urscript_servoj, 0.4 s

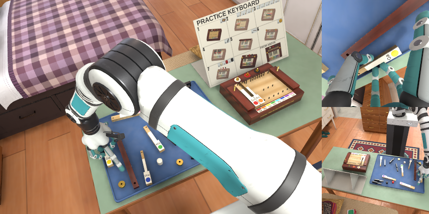R joints -31 63 76 0 41 -61, 598 323 26, 0 0 -100, -3 100 0, 23, tips 0 -20 147, 112 -36 129, 12 15 146, -11 15 146, -111 -36 131. Torso joints 765. Base. Camera 46 195 826, 63 -14 -77, -36 -92 -13
servoj([-0.5403, 1.1039, 1.3243, 0.0013, 0.7124, -1.0587])
rq_move(217)
set_thumb([0.000, -0.020, 0.147])
set_index([0.112, -0.036, 0.129])
set_middle([0.012, 0.015, 0.146])
set_ring([-0.011, 0.015, 0.146])
set_little([-0.111, -0.036, 0.131])
set_torso([0.765])
set_base([0.000, 0.000, 0.0000])

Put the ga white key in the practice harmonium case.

servoj([-0.5410, 1.1059, 1.3235, -0.0007, 0.7123, -1.0562])
rq_move(253)
set_thumb([0.000, -0.014, 0.147])
set_index([0.112, -0.037, 0.130])
set_middle([0.008, 0.011, 0.146])
set_ring([-0.008, 0.011, 0.147])
set_little([-0.113, -0.037, 0.129])
set_base([0.000, 0.000, 0.0001])
